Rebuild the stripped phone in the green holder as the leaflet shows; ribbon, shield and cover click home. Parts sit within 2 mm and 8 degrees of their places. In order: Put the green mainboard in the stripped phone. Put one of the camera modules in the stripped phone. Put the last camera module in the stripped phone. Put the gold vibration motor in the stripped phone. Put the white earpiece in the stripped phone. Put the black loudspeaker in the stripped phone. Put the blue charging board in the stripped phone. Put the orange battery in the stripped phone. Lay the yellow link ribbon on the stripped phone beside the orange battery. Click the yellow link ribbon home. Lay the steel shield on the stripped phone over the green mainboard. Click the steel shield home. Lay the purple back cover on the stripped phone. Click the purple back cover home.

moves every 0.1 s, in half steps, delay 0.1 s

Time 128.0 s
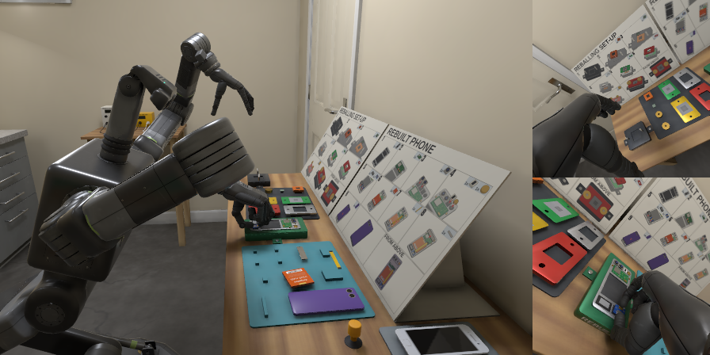C519 R495599445513599494599487507003t518533607i519558608m507545564r490542558l478541552e481533372 L474537529500600500401500487096t515512623i521394624m504394625r487393622l472396602e418541575

hold
R496498500
R496498500502498504500
R496498500504498507500
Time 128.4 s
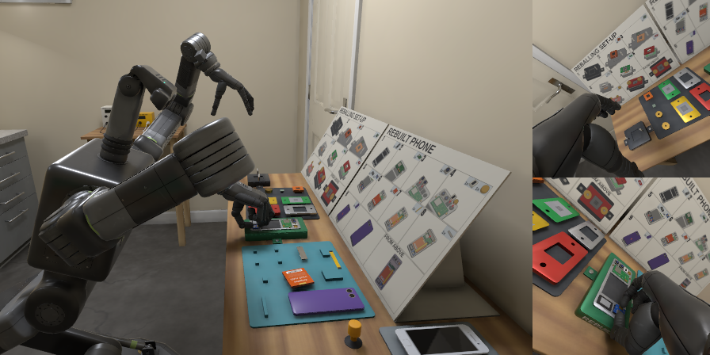C519 R495599445513599494599487507003t518533606i518558609m507545564r490542557l478541552e481533372 L474537529500600500401500487096t515512623i521394624m504394625r487393622l472396602e418541575

R497500499505500509500t501505498i501495498
R499500498505500509500
R499498498507500512500
R501498497508500514500
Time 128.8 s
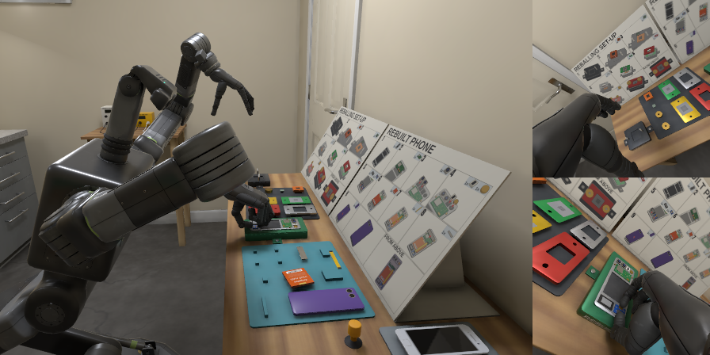C519 R495599445508600496599492507003t518534606i518558609m507545564r490542557l478541552e482534370 L474537529500600500401500487096t515512623i521394624m504394625r487393622l472396602e418541575

hold
hold
hold
Rt500503499i500497499
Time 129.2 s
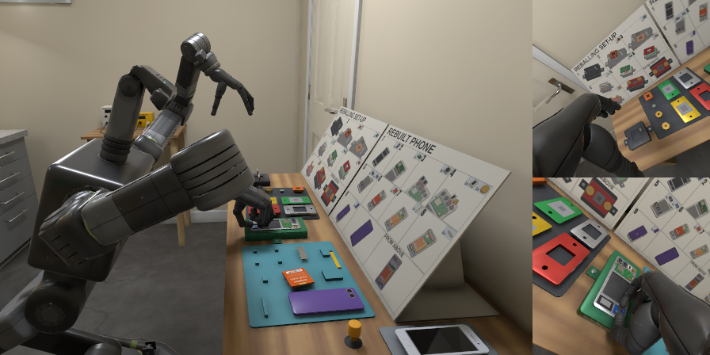C519 R495599445502600500600498507003t518534607i518558609m507545564r490542557l478541552e482536367 L474537529500600500401500487096t515512623i521394624m504394625r487393622l472396602e418541575

Rt500501500i500499500
Rt500499500i500501500
Rt500498500i500502500
Rt500497500i500503500
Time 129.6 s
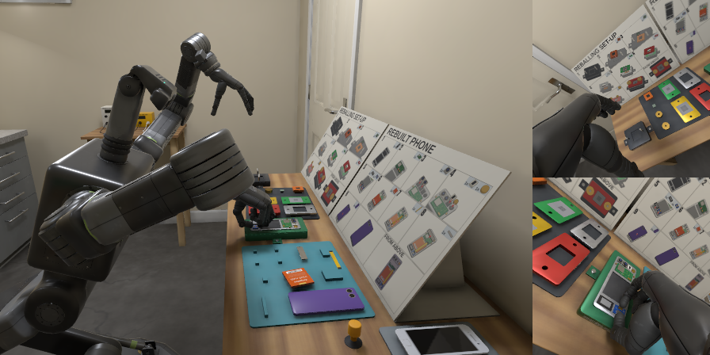C519 R495599445502600500600498507003t518533607i518558609m507545564r490542557l478541552e482536367 L474537529500600500401500487096t515512623i521394624m504394625r487393622l472396602e418541575

Rt500496500i499504500
Rt500493500i499510499m500499503r500500502l500500502
Rt499489500i498516499m500499506r500500504l500499504
Rt498486502i498518498m500500506
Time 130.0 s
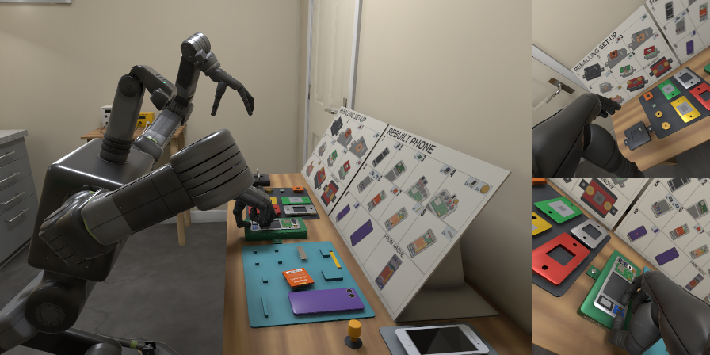C519 R495599445502600499600498507012t518528607i517565608m507544566r490542558l478541553e482536367 L474537529500600500401500487096t515512623i521394624m504394625r487393622l472396602e418541575

Rt497487504i498513502m500500506r500500504l501498505
Rt498492502i499506502m500500504r500498504
Rt499497501m500500503r500498504
Ri500499501
